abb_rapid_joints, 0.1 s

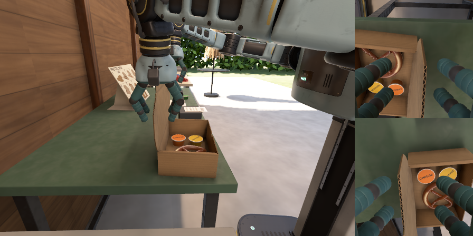R joints 100 32 -84 65 103 -96 -140, 577 -167 1024, 0 21 -98, -100 7 2, 46, tips 19 -31 131, 19 31 131, -19 31 131, -19 -31 131. L joints 95 34 -82 69 99 -93 -138, 580 176 993, 2 -21 -98, 99 11 0, 46, tips 19 32 131, 19 -31 131, -19 -31 131, -19 31 131. Torso joints 637. Base. Camera 512 556 1122, 6 -93 -35, -100 -7 1
T_ROB_R: MoveAbsJ [99.6,31.9,-84.1,65.4,103.0,-96.3,-139.9], vmax, fine, tool0;
T_ROB_R: g_MoveTo 45.9;
T_ROB_R: Set_thumb [18.8,-31.0,131.2];
T_ROB_R: Set_index [18.6,31.1,131.2];
T_ROB_R: Set_middle [-18.6,31.5,131.1];
T_ROB_R: Set_ring [-18.6,-31.0,131.3];
T_ROB_L: MoveAbsJ [95.1,34.5,-82.3,68.8,99.1,-93.4,-137.7], vmax, fine, tool0;
T_ROB_L: g_MoveTo 46.2;
T_ROB_L: Set_thumb [18.6,31.5,130.9];
T_ROB_L: Set_index [18.6,-30.8,131.3];
T_ROB_L: Set_middle [-18.6,-31.0,131.1];
T_ROB_L: Set_ring [-18.6,30.8,131.0];
Set_torso [637.1];
Set_base [0.0,0.0,0.0];

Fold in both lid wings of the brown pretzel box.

T_ROB_R: MoveAbsJ [96.5,31.9,-84.6,66.9,101.0,-92.7,-139.9], vmax, fine, tool0;
T_ROB_R: g_MoveTo 45.8;
T_ROB_R: Set_thumb [18.8,-30.2,130.7];
T_ROB_R: Set_index [18.6,31.4,131.3];
T_ROB_R: Set_middle [-18.6,31.6,131.2];
T_ROB_R: Set_ring [-18.6,-31.3,131.4];
T_ROB_L: MoveAbsJ [95.1,34.5,-82.2,68.9,99.2,-93.4,-137.7], vmax, fine, tool0;
T_ROB_L: g_MoveTo 45.9;
T_ROB_L: Set_index [18.6,-31.1,131.3];
T_ROB_L: Set_middle [-18.6,-31.3,131.2];
T_ROB_L: Set_ring [-18.6,31.1,131.1];
Set_base [0.0,0.1,0.0];
